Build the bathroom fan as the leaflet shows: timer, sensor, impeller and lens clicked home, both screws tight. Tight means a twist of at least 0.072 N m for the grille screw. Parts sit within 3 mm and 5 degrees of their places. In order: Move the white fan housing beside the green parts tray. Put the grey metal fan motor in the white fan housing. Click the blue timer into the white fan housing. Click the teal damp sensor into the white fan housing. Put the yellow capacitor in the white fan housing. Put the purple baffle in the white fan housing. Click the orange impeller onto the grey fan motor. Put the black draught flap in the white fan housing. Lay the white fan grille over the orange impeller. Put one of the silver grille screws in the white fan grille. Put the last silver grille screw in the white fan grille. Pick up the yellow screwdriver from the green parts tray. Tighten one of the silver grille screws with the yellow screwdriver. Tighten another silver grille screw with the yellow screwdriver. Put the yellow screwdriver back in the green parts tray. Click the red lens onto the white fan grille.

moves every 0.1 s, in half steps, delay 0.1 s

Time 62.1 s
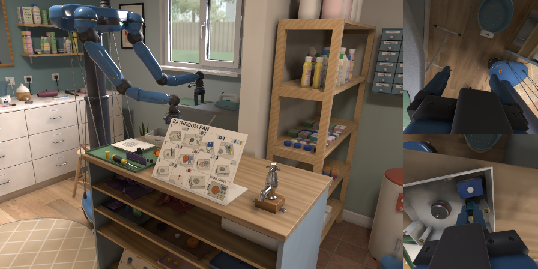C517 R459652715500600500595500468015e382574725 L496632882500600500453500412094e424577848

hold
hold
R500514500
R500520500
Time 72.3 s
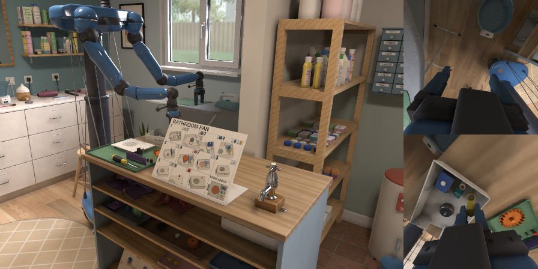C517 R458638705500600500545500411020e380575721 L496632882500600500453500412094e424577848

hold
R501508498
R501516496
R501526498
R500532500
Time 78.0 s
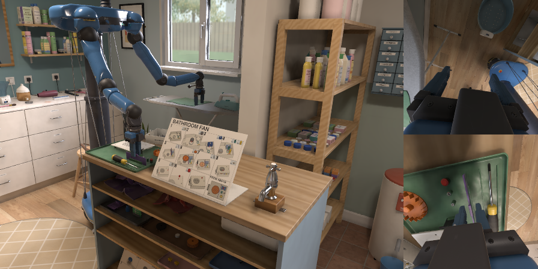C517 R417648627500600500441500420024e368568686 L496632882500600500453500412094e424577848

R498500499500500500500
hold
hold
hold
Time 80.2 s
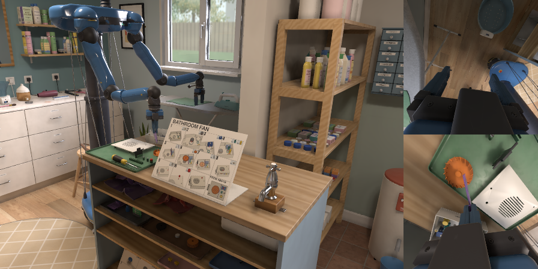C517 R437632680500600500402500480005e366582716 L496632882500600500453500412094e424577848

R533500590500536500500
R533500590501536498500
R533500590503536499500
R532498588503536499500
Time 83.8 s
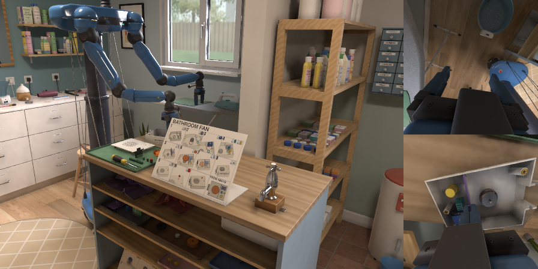C517 R452647718500600500405500531005e373580727 L496632882500600500453500412094e424577848

R498516499
R500508500
hold
hold
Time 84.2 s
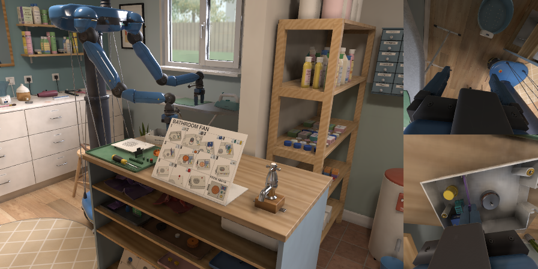C517 R452648718500600500405500531005e374579727 L496632882500600500453500412094e424577848

hold
R497504501502500501513
hold
hold
hold
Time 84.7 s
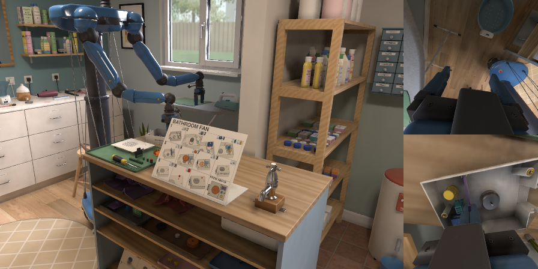C517 R452648718500600500405500531005e373579727 L496632882500600500453500412094e424577848

hold
R500500500
R500488500
R500468500
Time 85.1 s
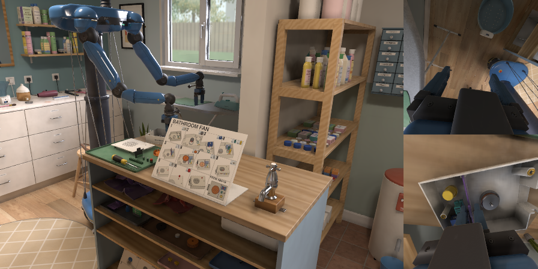C517 R452649718500600500405500531018e373580727 L496632882500600500453500412094e424577848

R499452487500498500500
R497444464500496500500
R494456438500494500512
R491480413500492500500
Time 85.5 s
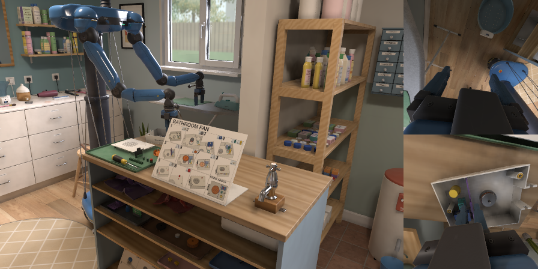C517 R452638713500600500404500529018e373580724 L496632882500600500453500412094e424577848

R490498399500490500500
R491502398500490500500
R490500399499490502500
R492500400497490501500
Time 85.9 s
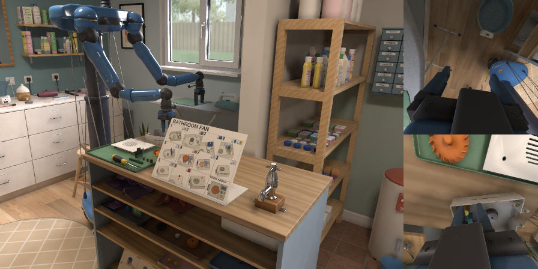C517 R450637691500600501403500522030e374577715 L496632882500600500453500412094e424577848

R492502400498490499500
R489500401500490500500
R491500408500490500500
R492502422498492499500
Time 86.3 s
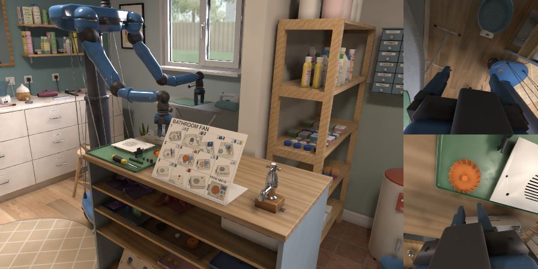C517 R447638669500600501401500515030e378572705 L496632882500600500453500412094e424577848

R494508444498494499500
R496516471
R499516491
R500510500
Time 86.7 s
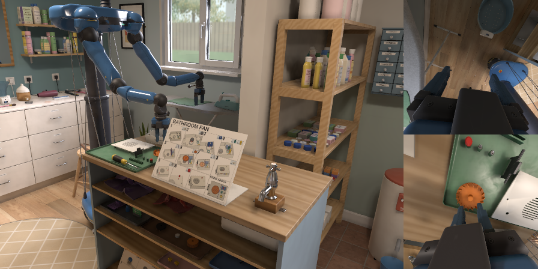C517 R446641659500600500401500511030e380569701 L496632881500600500453500412094e424577848

R500504500
hold
hold
R500500500
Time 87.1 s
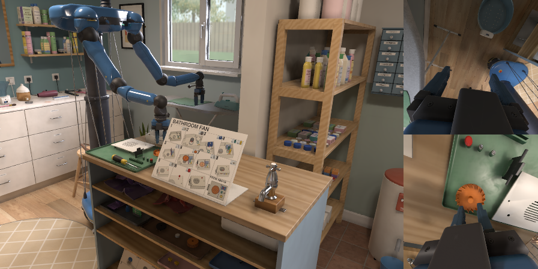C517 R446642659500600500401500511030e380569701 L496632882500600500453500412094e424577848

hold
hold
hold
hold
R500524500
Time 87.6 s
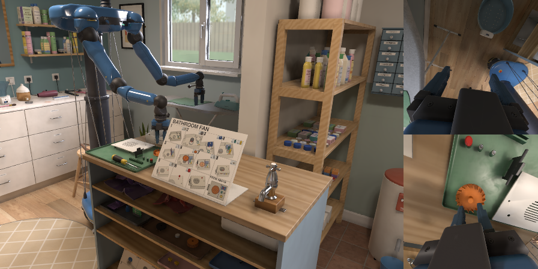C517 R446642659500600500401500511030e380569701 L496632882500600500453500412094e424577848

R500548500
R500552500
R500546500
R500538500
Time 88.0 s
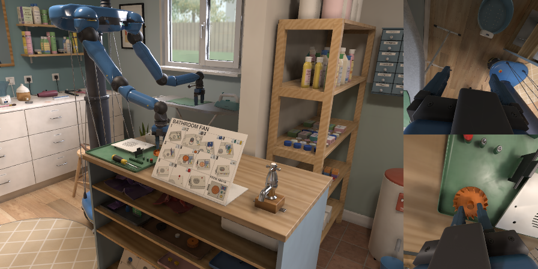C517 R446652659500600500401500511030e383565698 L496632882500600500453500412094e424577848

R498532499
R500516500
R500504500
hold
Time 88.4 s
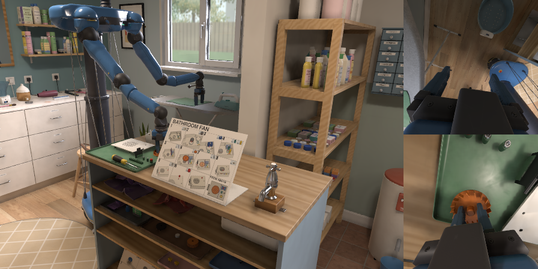C517 R446657659500600500401500511030e386562697 L496632882500600500453500412094e424577848

R498500499500498500470
hold
hold
hold
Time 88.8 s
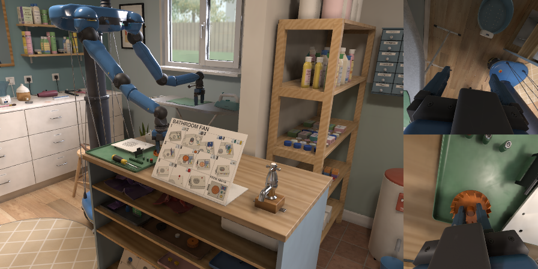C517 R446657658500600500401500510017e386562696 L496632882500600500453500412094e424577848

hold
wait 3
R500476500
R501450503
R499430514
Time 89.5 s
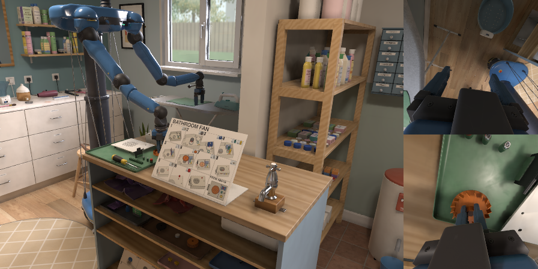C517 R446653658500600500401500510017e383566699 L496632882500600500453500412094e424577848

R496420533
R491444565
R489478594500498500500
R487498609
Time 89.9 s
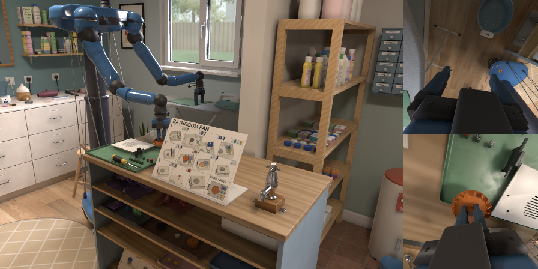C517 R445640669500600500401500510017e374576709 L496632882500600500453500412094e424577848

R488500611502498501500
R488500611502496501500
R487500609
R487500609502498501500
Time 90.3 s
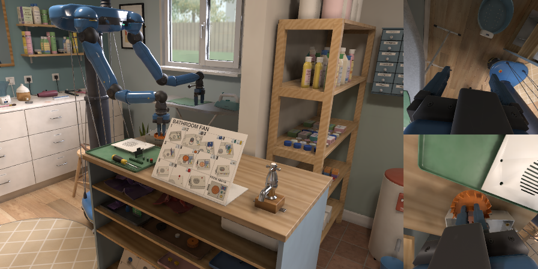C517 R443640693500600500400500508017e366582721 L496632882500600500453500412094e424577848

R488500607502498501500
R488500596500498500500
R489500582500498500500
R493508555
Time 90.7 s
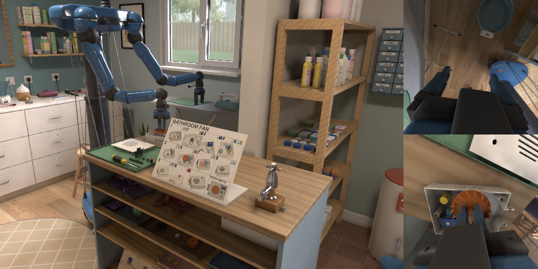C517 R440640715500600499400500506017e361585728 L496632882500600500453500412094e424577848

R497516529
R500514511
R499508502
hold
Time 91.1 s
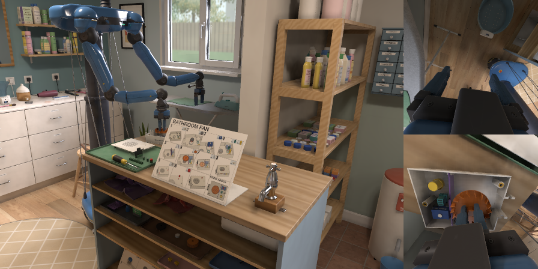C517 R440643721500600500400500506017e360586729 L496632882500600500453500412094e424577848

R500502500
hold
hold
hold
